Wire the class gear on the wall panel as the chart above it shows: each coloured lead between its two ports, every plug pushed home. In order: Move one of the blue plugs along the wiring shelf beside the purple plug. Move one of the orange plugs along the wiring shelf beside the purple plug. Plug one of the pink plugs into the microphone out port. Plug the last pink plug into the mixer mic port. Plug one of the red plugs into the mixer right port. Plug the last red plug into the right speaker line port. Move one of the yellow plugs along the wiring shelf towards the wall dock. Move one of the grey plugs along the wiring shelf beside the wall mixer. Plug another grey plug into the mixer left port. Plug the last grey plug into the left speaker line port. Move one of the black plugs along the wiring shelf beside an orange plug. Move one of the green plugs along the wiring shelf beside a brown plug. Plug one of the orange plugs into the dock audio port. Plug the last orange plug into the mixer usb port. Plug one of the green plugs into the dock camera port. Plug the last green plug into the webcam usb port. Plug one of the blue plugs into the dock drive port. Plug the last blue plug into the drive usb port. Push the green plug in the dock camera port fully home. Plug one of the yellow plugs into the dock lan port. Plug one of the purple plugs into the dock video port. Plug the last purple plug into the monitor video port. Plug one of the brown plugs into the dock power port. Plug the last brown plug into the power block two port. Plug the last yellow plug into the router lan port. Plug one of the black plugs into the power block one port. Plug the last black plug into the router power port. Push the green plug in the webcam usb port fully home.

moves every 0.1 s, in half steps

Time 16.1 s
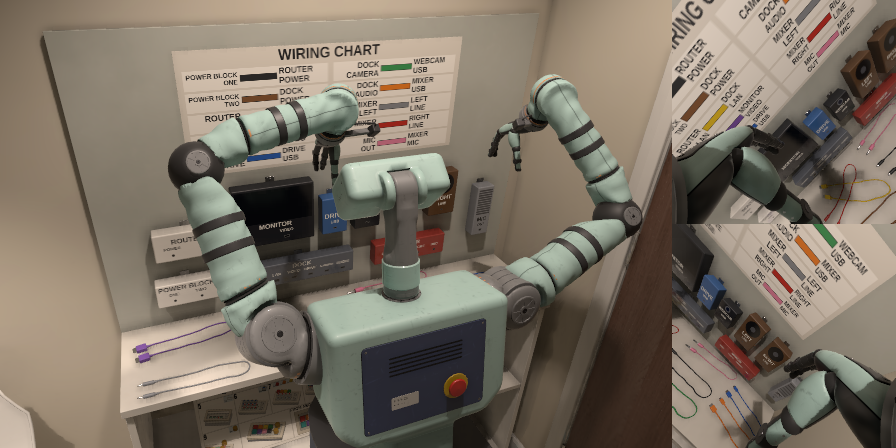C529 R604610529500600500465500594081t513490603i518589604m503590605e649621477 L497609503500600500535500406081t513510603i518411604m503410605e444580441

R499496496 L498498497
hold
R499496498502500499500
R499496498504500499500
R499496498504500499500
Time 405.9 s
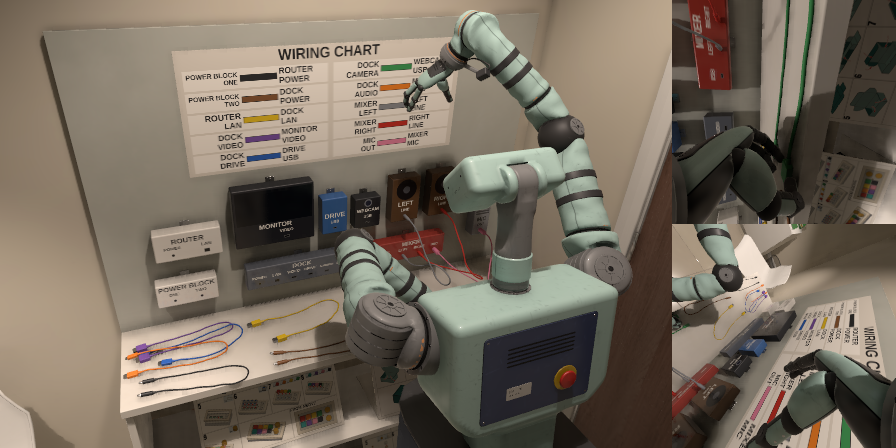C529 R558580546512585552402518493081t513490603i518589604m503590605e623586504 L536731508439578487525504403013t513478590i514443591m505463562e513648488

hold
Lt502501501
hold
Lt502498501i500503500
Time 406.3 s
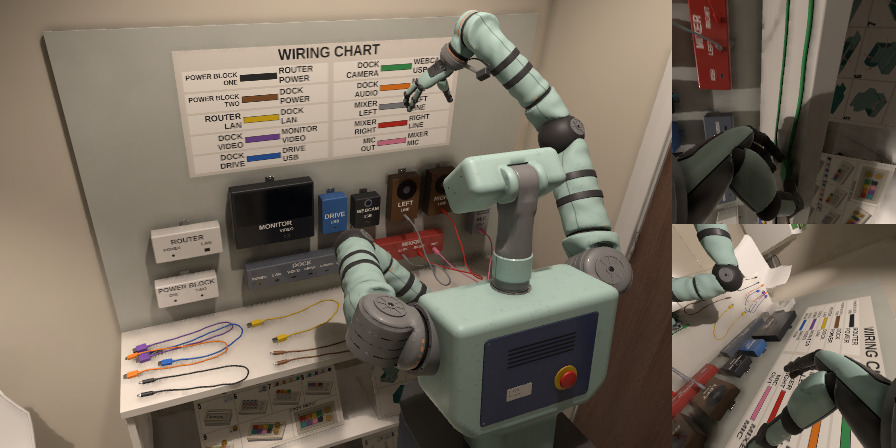C529 R558580546512585552402518493081t513490603i518589604m503590605e623586504 L536731508439578487525504403013t513478590i514443591m505463562e513648488

Lt502496500i501505500
hold
Li501505500
Lt501498501i500505501
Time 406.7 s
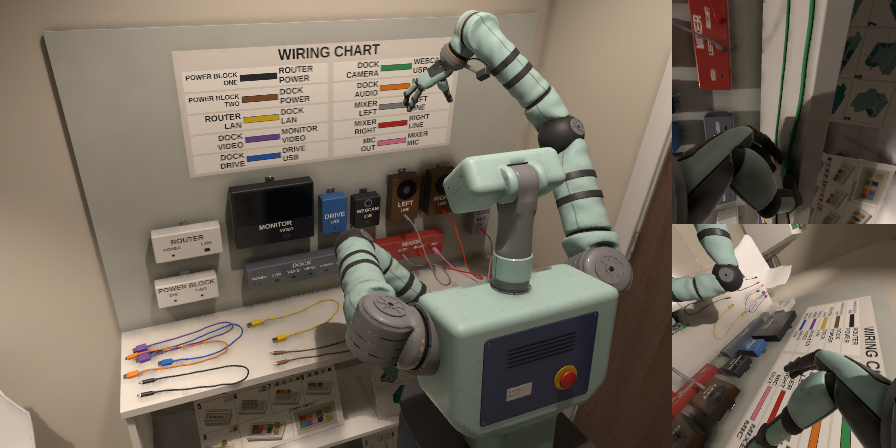C529 R558580546512585552402518493081t513490603i518589604m503590605e623586504 L536731508439578487525504403007t514474590i515447591m505463562e513648488

Lt501498501
Lt501502500i499500500
Lt501498499i501503498
Lt501494497i501507496m500500497
Lt502491496i502510495
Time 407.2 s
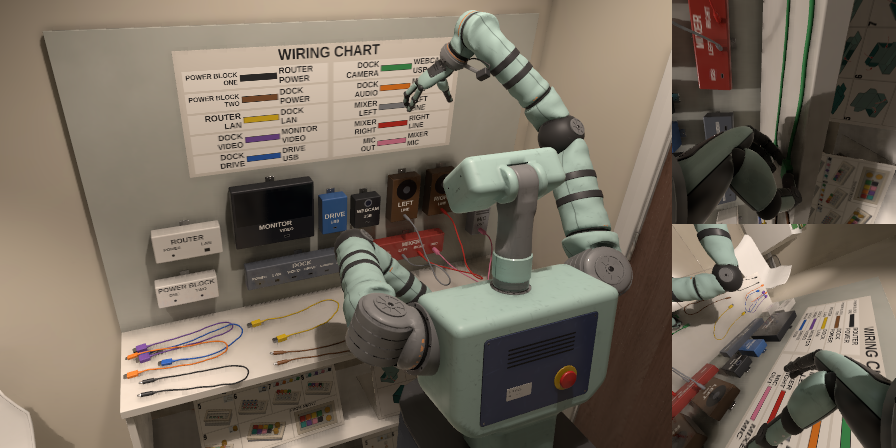C529 R558580546512585552402518493081t513490603i518589604m503590605e623586504 L536731508439578487525504403005t514474589i515449591m505463560e513648488

hold
Lt502491497i502510496m500500497
hold
Lm500500497
hold
L498500497t502489495i502512494m500500498
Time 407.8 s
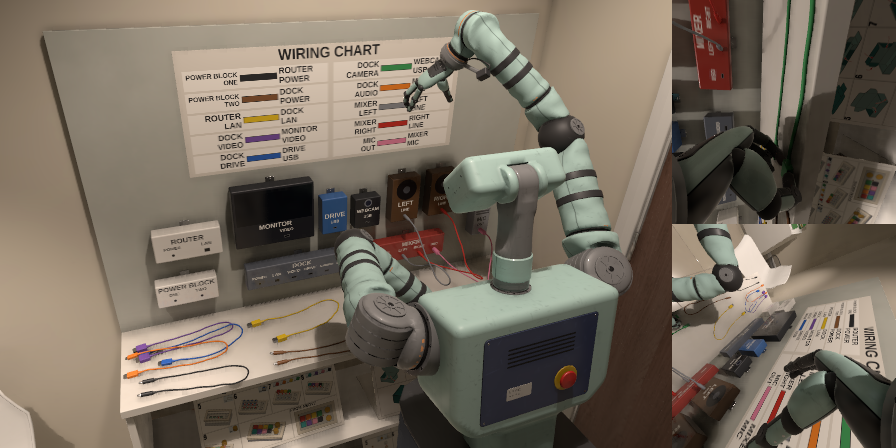C529 R558580546512585552402518493081t513490603i518589604m503590605e623586504 L536731508439578487525504403005t514473590i516449591m505463556e513648488

L498490497t503482490i503518489m500500498
L498478497t503481489i504519488m500500498e490490500
L499460498m500500498e490476500
L501446497t502485492i502515491m500499498e490460500
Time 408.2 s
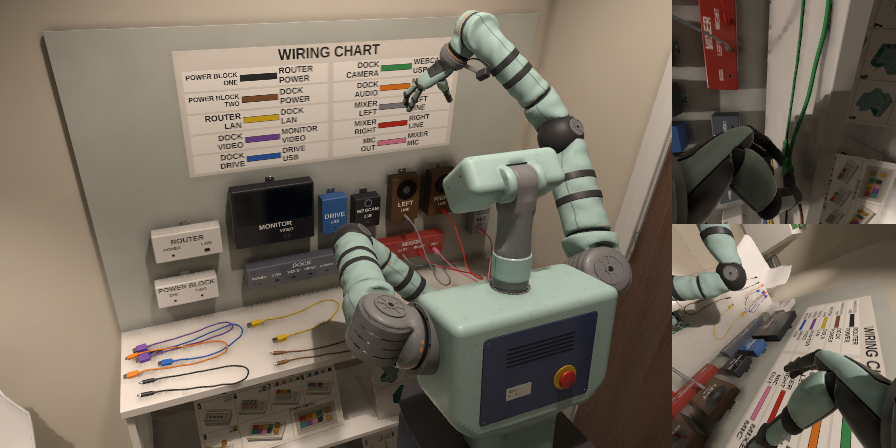C529 R558580546512585552402518493081t513490603i518589604m503590605e623586504 L536725508439578487525504403005t515474590i515449592m505463553e512644488

L501426497t501489494i502511494e491444497
L502408499
L502398499t501487493i502513493
L501400497t502484492i503515491
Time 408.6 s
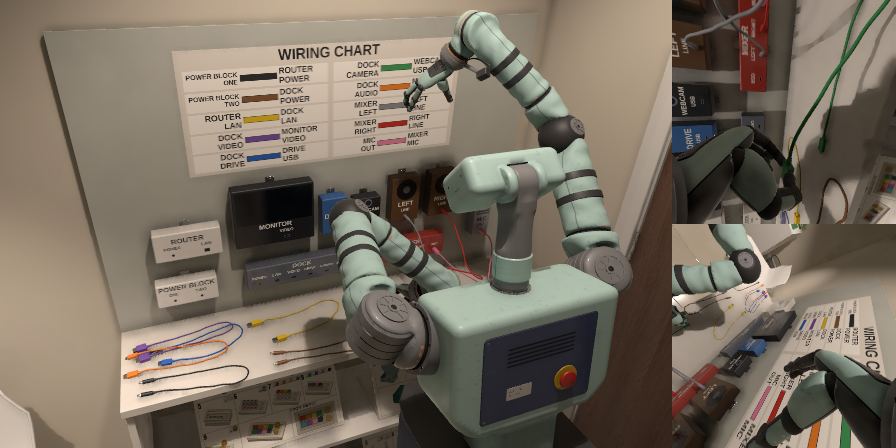C529 R558580546512585552402518493081t513490603i518589604m503590605e623586504 L536706508439578488525504403005t515474590i516450592m505462552e510628487

L499436498t502482490i504517489
Lt503481489i503518488
L500494500
Lt502485492i503514491m500500499e494510502
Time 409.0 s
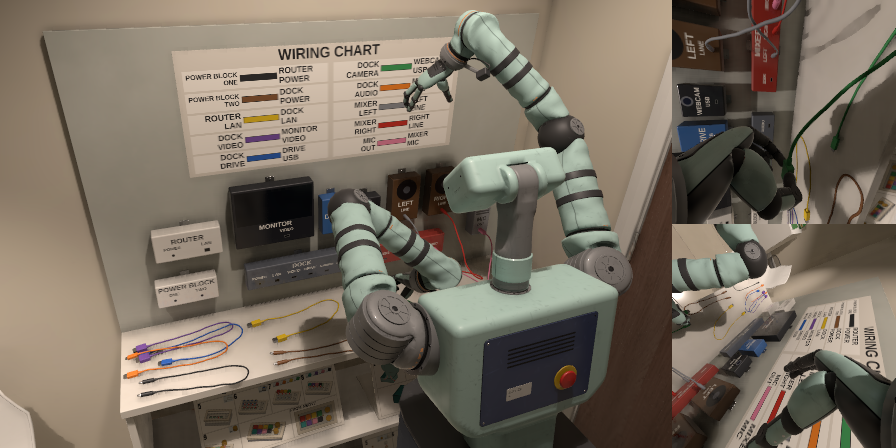C529 R558580546512585552402518493081t513490603i518589604m503590605e623586504 L536700508439578487525504403005t515474590i515450592m505462552e509621485

L501498497t501490495i502510495
hold
hold
L496474501498504501500
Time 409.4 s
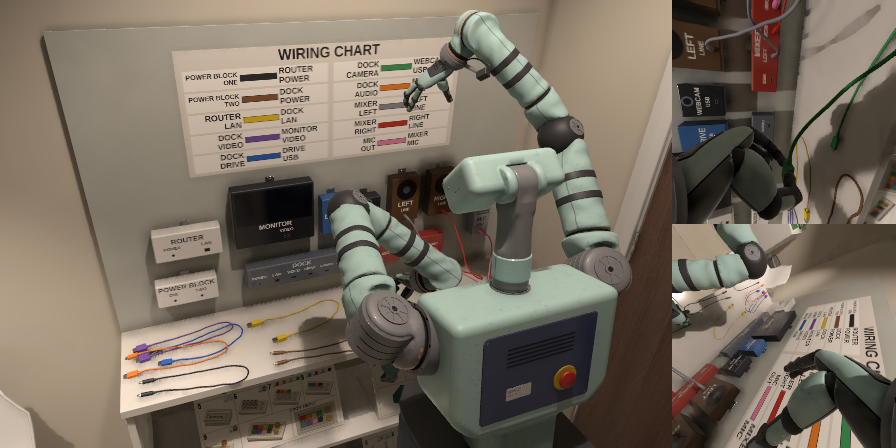C529 R558580546512585552402518493081t513490603i518589604m503590605e623586504 L536700508439578487525504403006t515474590i515450592m505462552e509622485

L489448505498508504500
L484428509498510504500t501489495i502511494m500500501
L482416510498512504500t501486493i502513492e457460473
L481408511496512505500t501484492i503515491e452462470
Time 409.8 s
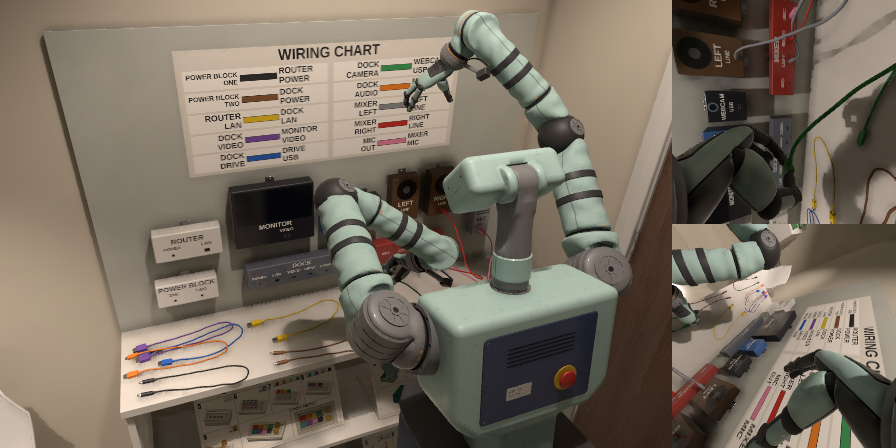C529 R558580546512585552402518493081t513490603i518589604m503590605e623586504 L533686510436576491518503402005t514474590i517450592m505462552e502613481

L481406511497512507500t502482490i502516489e458462468
L481408511497512507500t503481488i500518487e460466467
L481406511497514507500t504479487i503520485e459470465
L480406509497514507500e460478467
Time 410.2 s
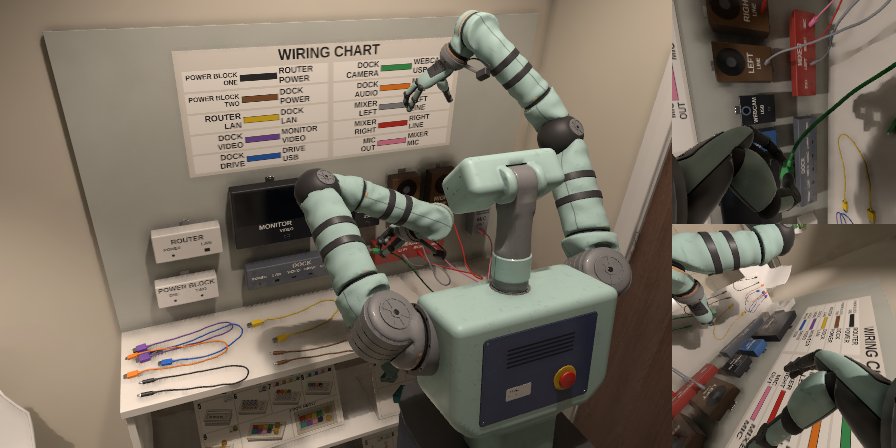C529 R558580546512585552402518493081t513490603i518589604m503590605e623586504 L528666513432573495507501400005t513473590i515450592m505462552e493605473

L478408508499512506500
L477408506499512506500
L477406506500512507500
L477406506502512506500
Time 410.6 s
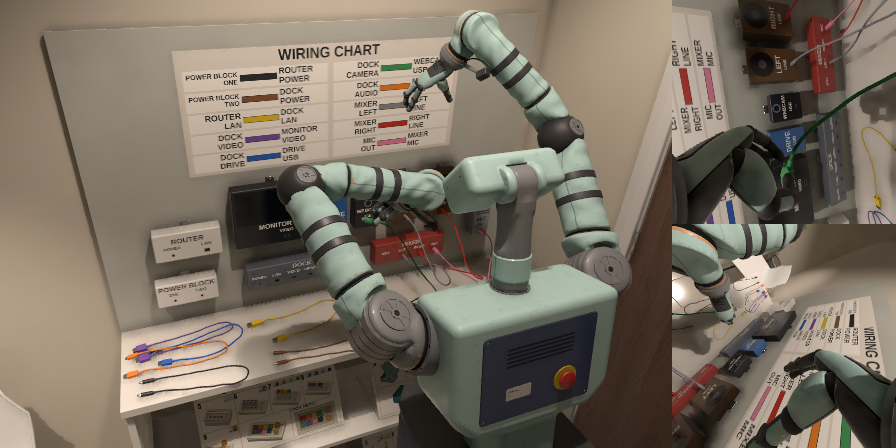C529 R558580546512585552402518493081t513490603i518589604m503590605e623586504 L523645516429570502497500400005t513473591i516450592m505462552e486599465

L476408504502512506500e472494473
L476408504502510506500e475498478
L476408504500510507500
L477406506500510507500
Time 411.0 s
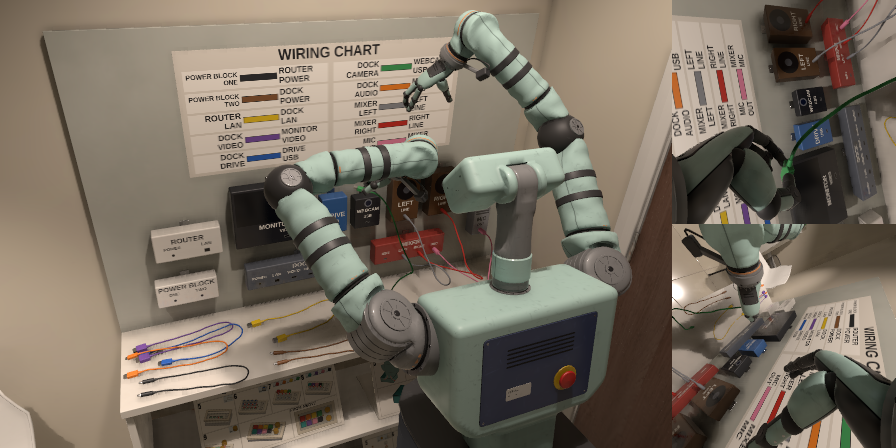C529 R558580546512585552402518493081t513490603i518589604m503590605e623586504 L518625517427567508489500401005t513473591i516450592m505462552e480597459

L477406506502510506500
L478410508503508508500
L481414508501508509500e503498501
L485424506500506507500e505500504
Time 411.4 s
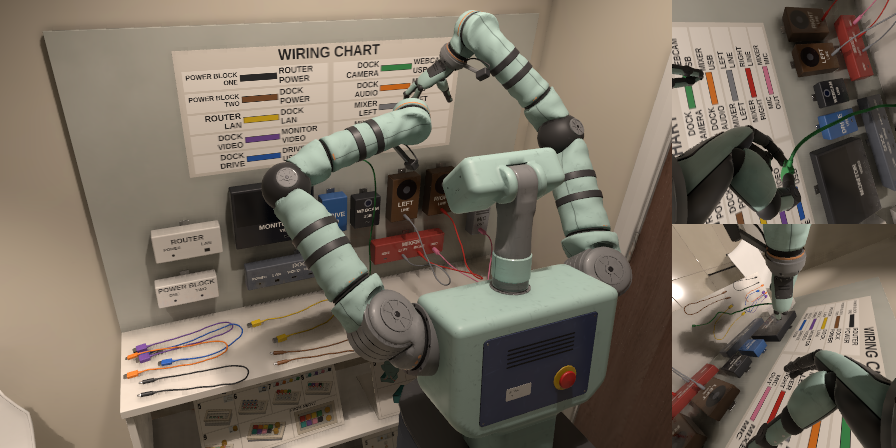C529 R558580546512585552402518493081t513490603i518589604m503590605e623586504 L512603520424563514481499402005t513473591i516450592m505462552e480595456

L482440502502504506500
L463464492
L440484480
L430492473t504480488i504519487
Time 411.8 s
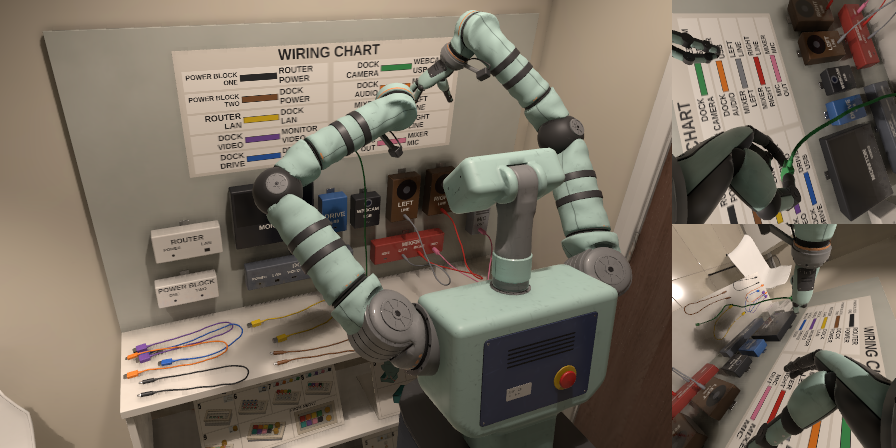C529 R558580546512585552402518493081t513490603i518589604m503590605e623586504 L502597518423562516480500402005t513473591i516450592m505462552e476596452

L429492471t504484491i503515490m500500499
L430492473t503489494i502511493
L433492476t502490494i502510494
L433492476e461534471
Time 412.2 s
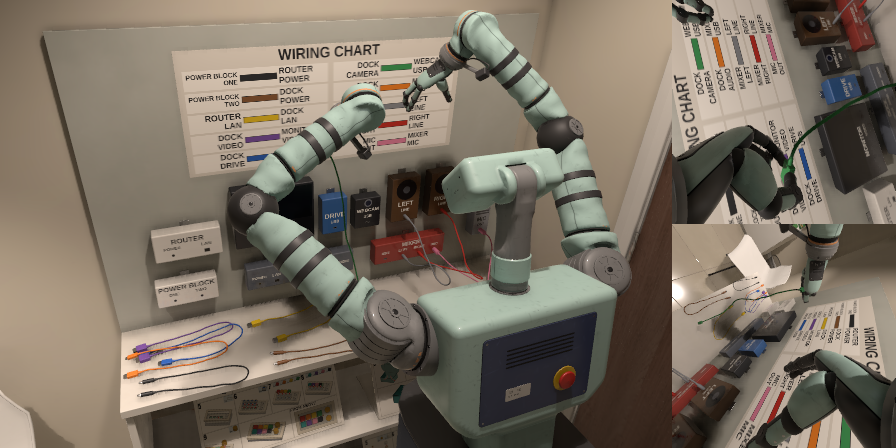C529 R557580546512585552402518493081t513490603i518589604m503590605e623586504 L486595513423562516480500402006t515474591i515450592m505462552e466601444

L434492475m500500501
L431492474
L431492474
L431492474
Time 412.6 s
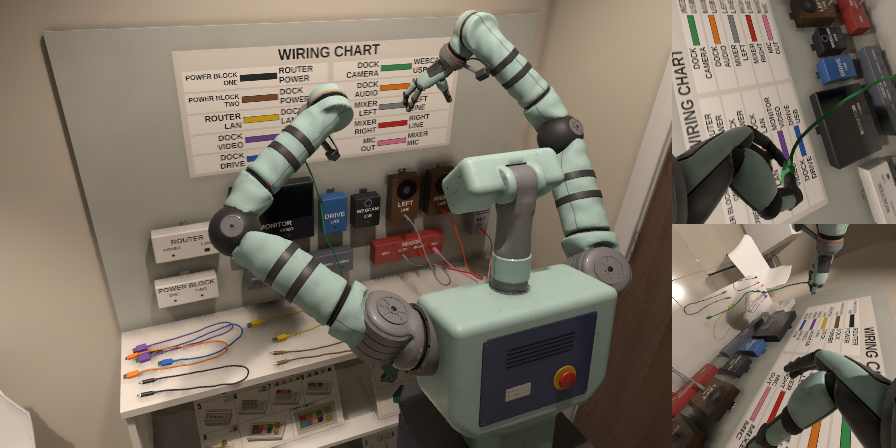C529 R557580546512585552402518493081t513490603i518589604m503590605e623586504 L470594508423562516480500402006t515474590i515450592m505462552e459607436

L435492477
L449492479
L465492485
L484494491
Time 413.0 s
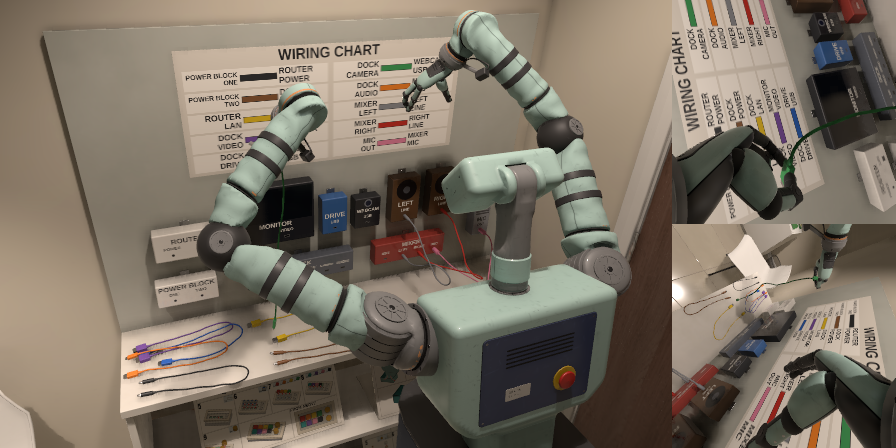C529 R557580546512585552402519493081t513490603i518589604m503590605e623586504 L459593504423562516480500402006t515474590i515450592m505462552e455611430

L498496497t500489495
hold
hold
hold
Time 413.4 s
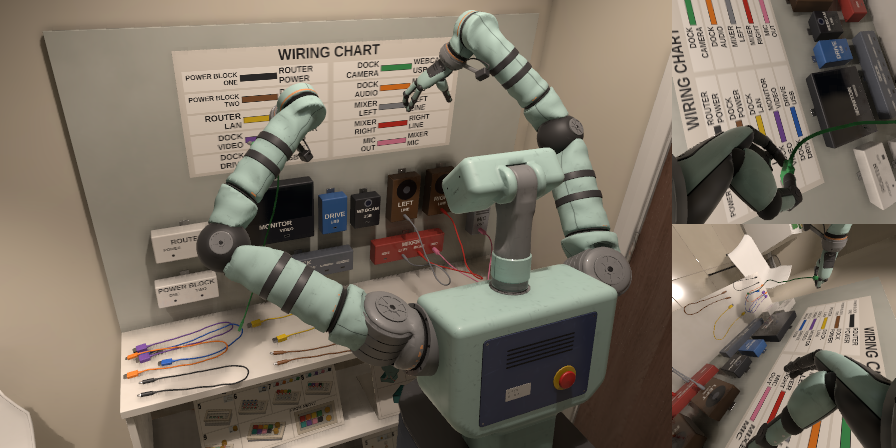C529 R557580546512585552402519493081t513490603i518589604m503590605e623586504 L459593504423562516480500402006t514474590i515450592m505462552e455611429

hold
L506496498
L509496499
hold
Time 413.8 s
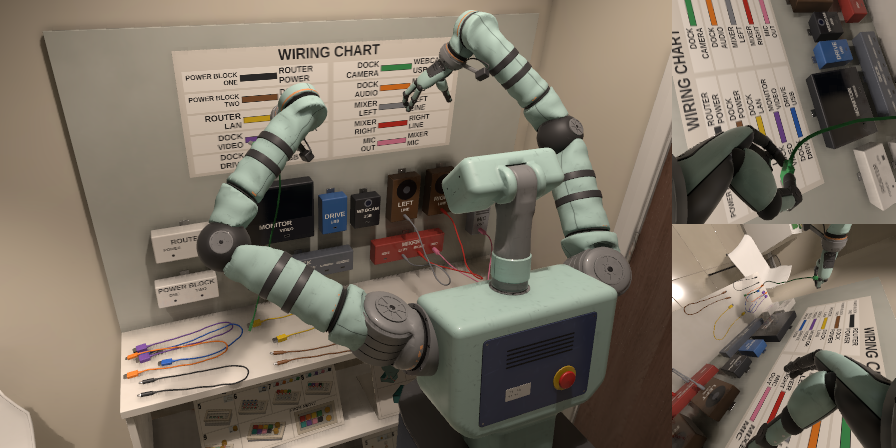C529 R557580546513585552402519493081t513490603i518589604m503590605e623586504 L460593504423562516480500402006t514474590i515450592m505462552e455611430

hold
hold
hold
hold
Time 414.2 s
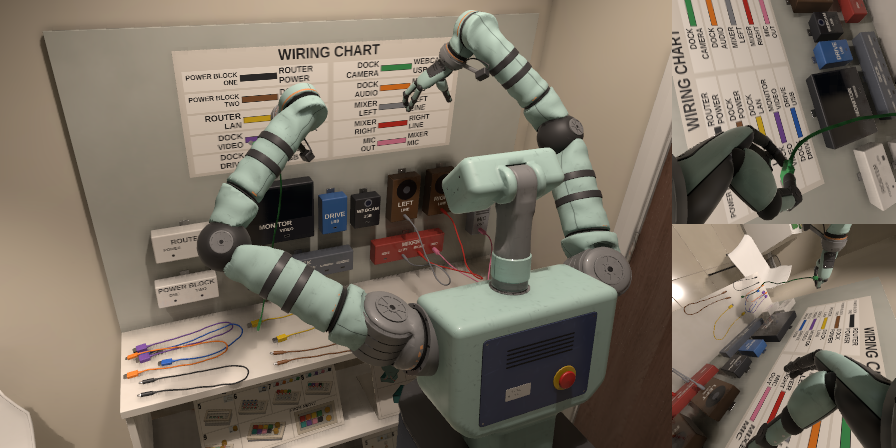C529 R557580546512585552402519493081t513490603i518589604m503590605e623586504 L460593504423562516480500402006t514474590i515450592m505462552e455611430

hold
hold
hold
hold
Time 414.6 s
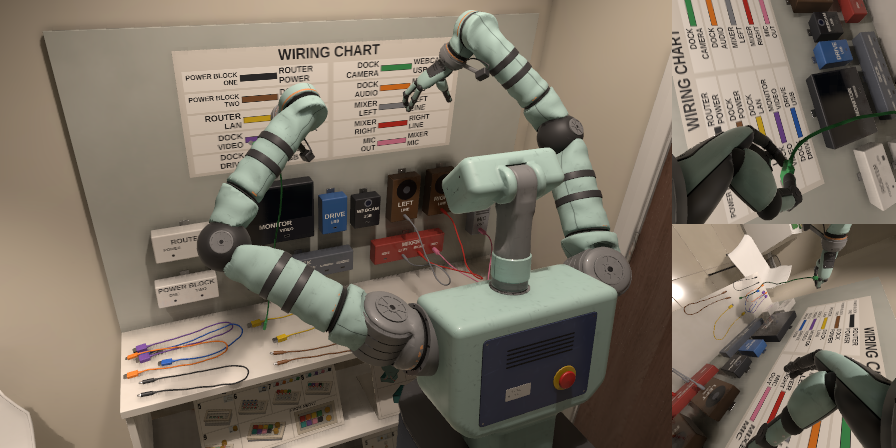C529 R557580546512585552402519493081t513490603i518589604m503590605e623586504 L460593504423562516480500402006t514474590i515450592m505462552e455611430

hold
hold
hold
hold
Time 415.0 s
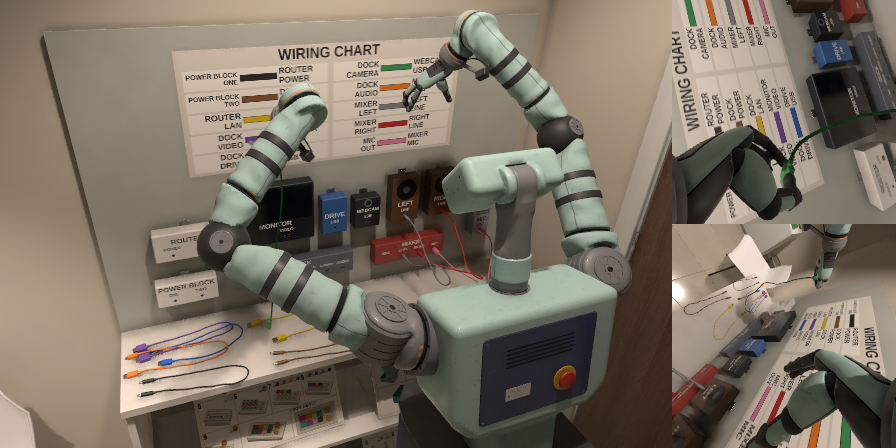C529 R557580546512585552402519493081t513490603i518589604m503590605e623586504 L460593504423562516480500402006t514474590i515450592m505462552e455611430

hold
hold
hold
hold
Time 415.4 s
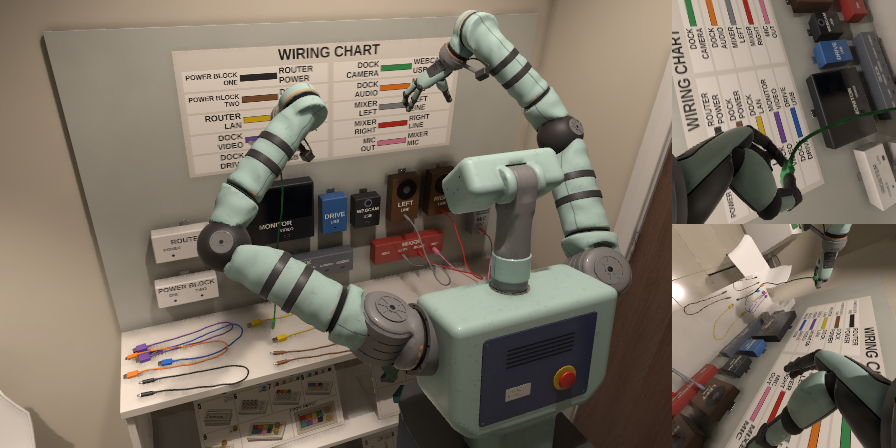C529 R557580546512585552402519493081t513490603i518589604m503590605e623586504 L460593504423562516480500402006t514474590i515450592m505462552e455611430

hold
hold
hold
hold
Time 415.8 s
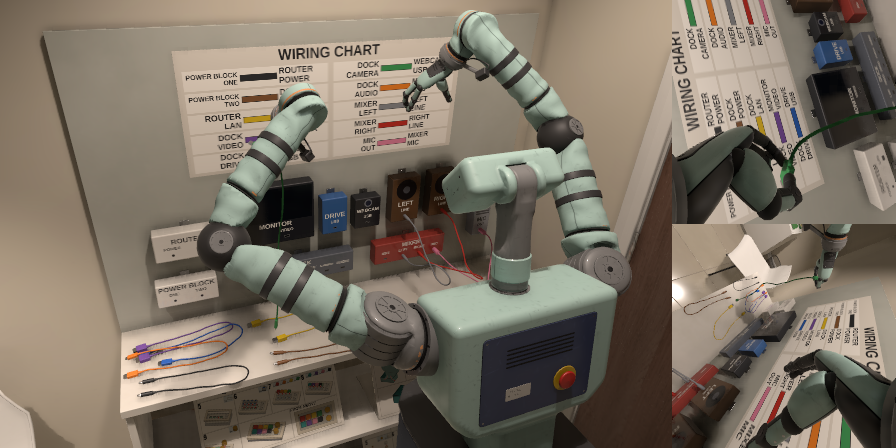C529 R557580546512585552402519493081t513490603i518589604m503590605e623586504 L460593504423562516480500402006t514474590i515450592m505462552e455611430

hold
hold
hold
hold
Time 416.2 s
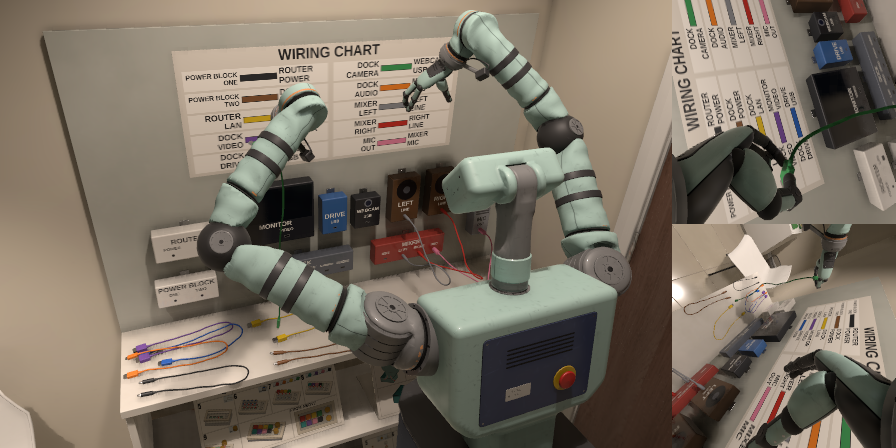C529 R557580546512585552402519493081t513490603i518589604m503590605e623586504 L460593504423562516480500402006t514474590i515450592m505462552e455611430

hold
hold
hold
hold
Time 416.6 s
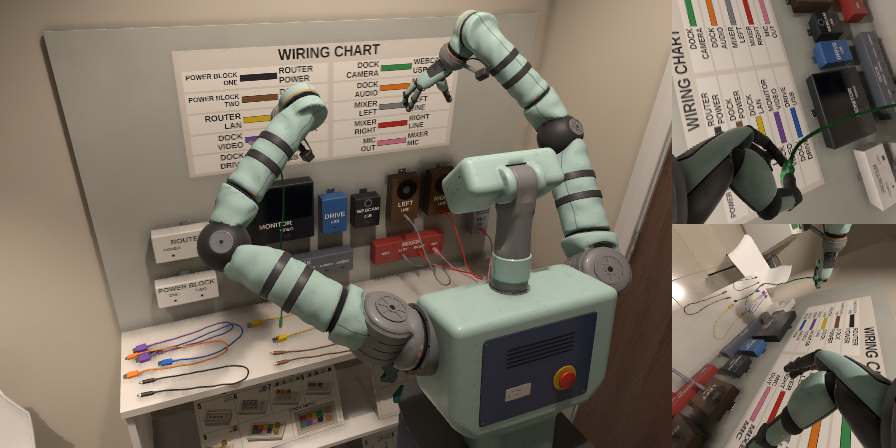C529 R557580546512585552402519493081t513490603i518589604m503590605e623586504 L460593504423562516480500402006t514474590i515450592m505462552e455611430

hold
hold
hold
hold
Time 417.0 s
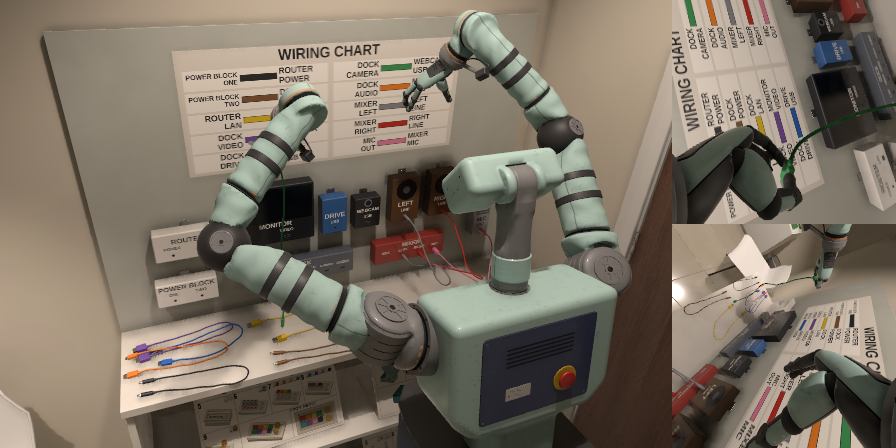C529 R557580546512585552402519493081t513490603i518589604m503590605e623586504 L460593504423562516480500402006t514474590i515450592m505462552e455611430

L505504497
L507512495
L507518495
L507520495
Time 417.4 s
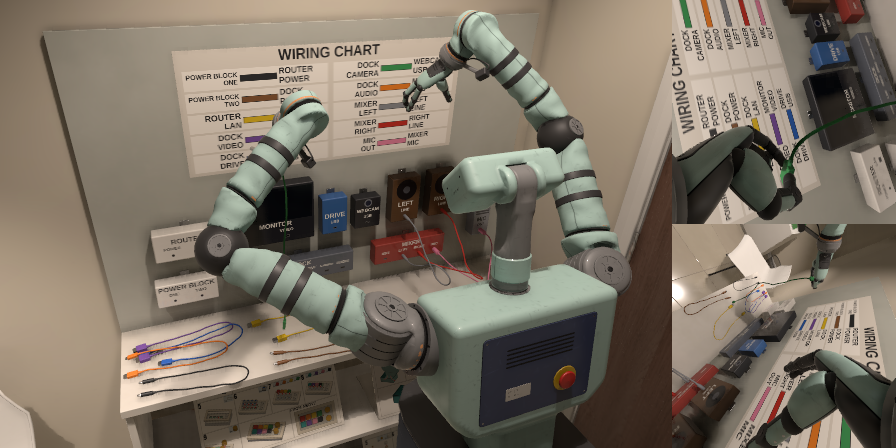C529 R557580546512585552402519493081t513490603i518589604m503590605e623586504 L460597504423562516480500402006t514474590i515450592m505462552e454612428

L507518495
L508516497t500490495
L508514497
L507510495500502500500
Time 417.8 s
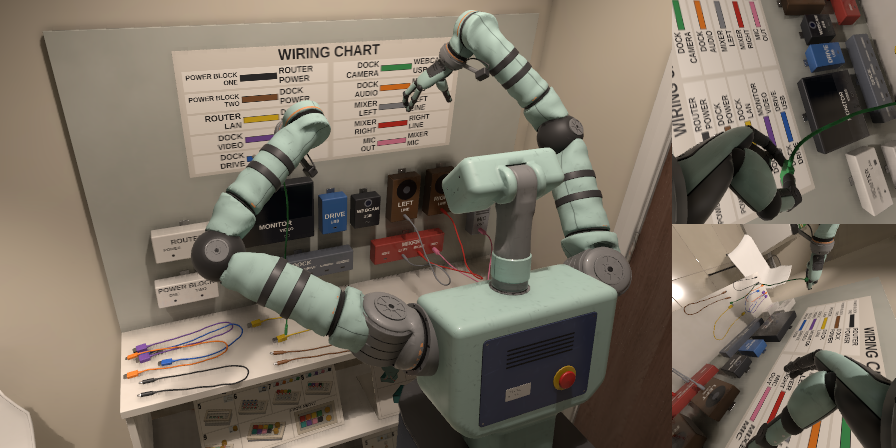C529 R557580546512585552402519493081t513490603i518589604m503590605e623586504 L461601503423562516480500402006t514474590i515450592m505462552e453613426

L505508497
L503506498
L502506499
L503506498
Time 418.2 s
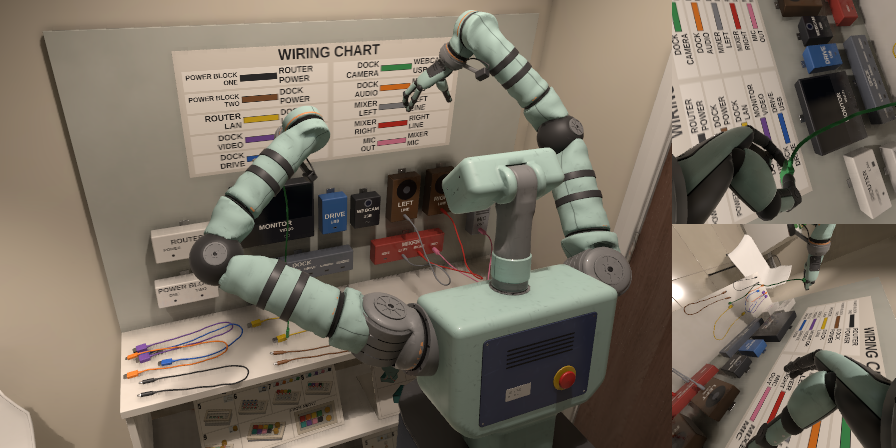C529 R557580546512585552402519493081t513490603i518589604m503590605e623586504 L461604503423562516479500402006t513474590i515450592m505462552e453614425

L503506498
L504506499
L504506499
L503506498
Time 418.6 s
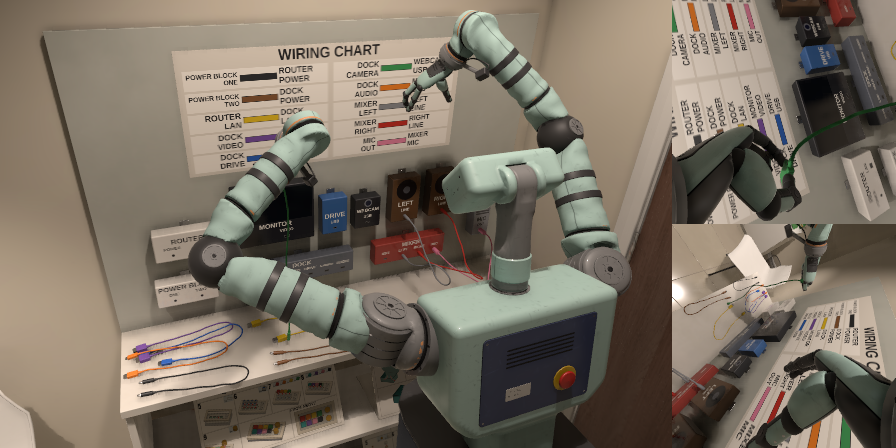C529 R557580546512585552402519493081t513490603i518589604m503590605e623586504 L461606503423562516479500402006t513474590i515450592m505462552e452615424

L503506498
L503506498
L503506498
L504506499
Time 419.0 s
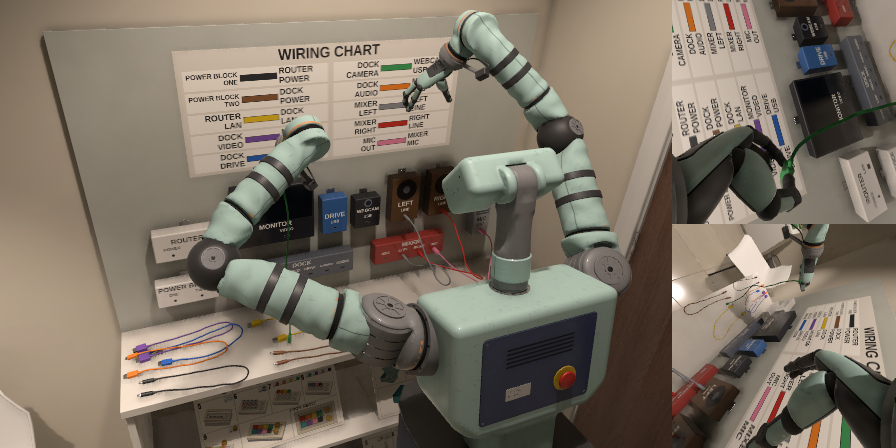C529 R557580546512585552402519493081t513490603i518589604m503590605e623586504 L461608503423562516479500402006t513474590i515450592m505462552e452616423

L516506501
L528508505
L541512510
L553516514
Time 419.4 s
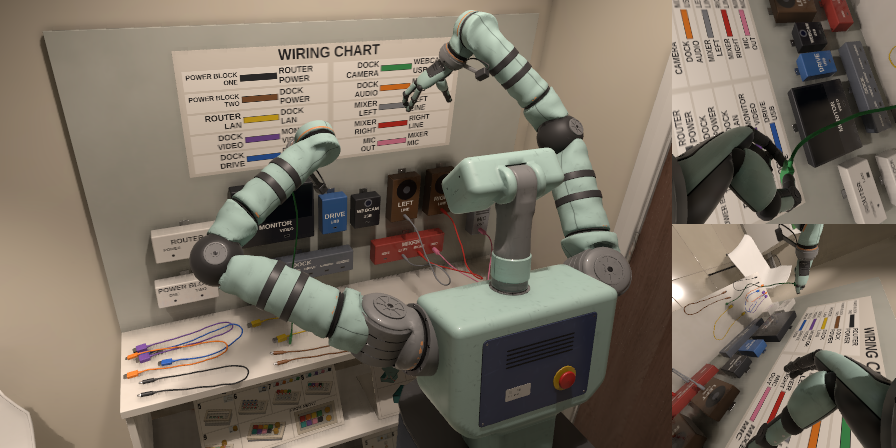C529 R557580546513585552402519493081t513490603i518589604m503590605e623586504 L468611505423562516479500402006t513474590i515450592m505462552e453616426

L566526518
L572534521t502487494i503512493
L570544520501498497500t502485493i503514491
L565552516499496496500t502484492i501516490
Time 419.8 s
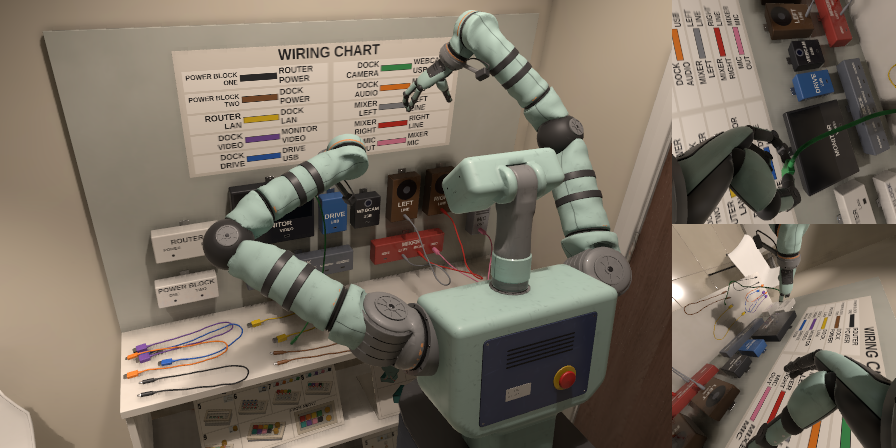C529 R557580546513585552402519493081t513490603i518589604m503590605e623586504 L482620510423562515481500402005t513473590i519450592m505462552e456614436

L560558512t503482490i497516489
L557560512499498496500t504480488i501519486
L554562511498494494500t505479487i503520485
L552564508498492494500
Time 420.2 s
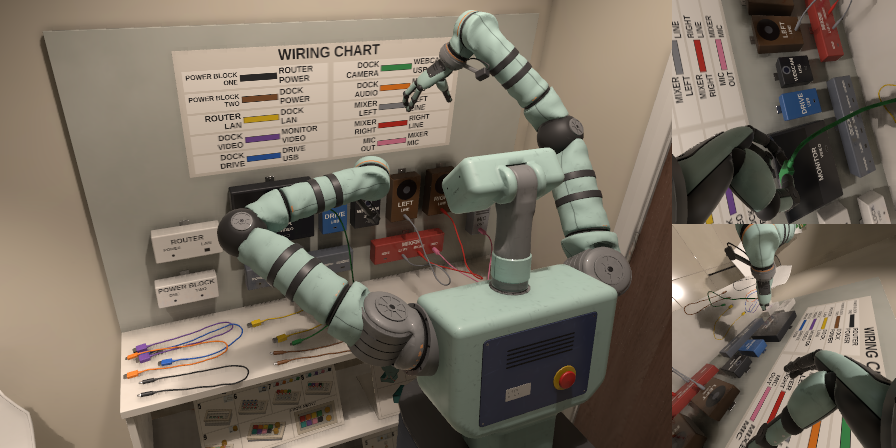C529 R557580546513585552402519493081t513490603i518589604m503590605e623586504 L494635512425565512484500401005t512473590i516450592m505462552e460614446

L551566506500492493500
L547568504500490490500e523516547
L541570503499488488500
L536574502499486488500
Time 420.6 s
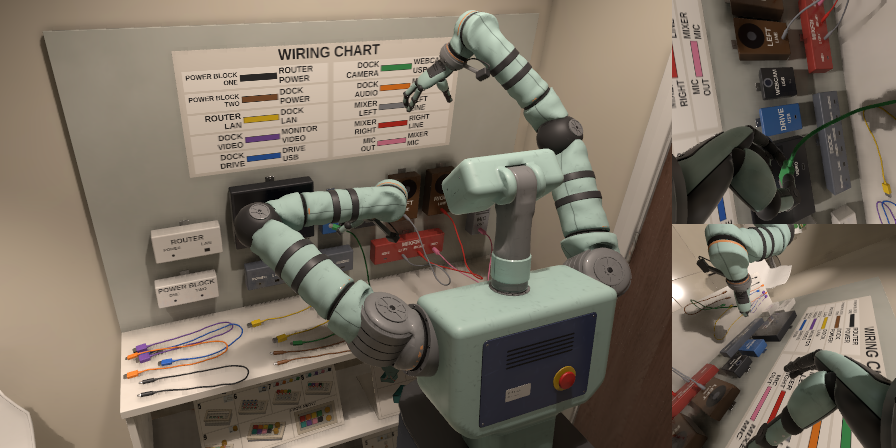C529 R558580546512585552402519493081t513490603i518589604m503590605e622586504 L504651514429570505493500400005t513474591i515450592m505462552e465616456

L525574497500484490500
L516578491500482490500
L504580488499478488500
L493578486501478487500e499540516
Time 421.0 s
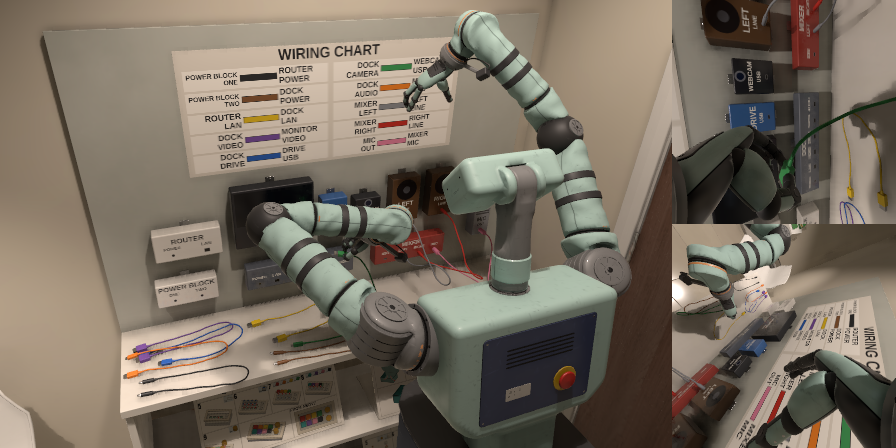C529 R558580546512585552402518493081t513490603i518589604m503590605e622586504 L506667512433574496506500400005t513474591i515450592m505462552e470619463

L484578484502478489500e492544510
L478576481500478490500e488546504
L466572479500482490500
L454562478502488492500
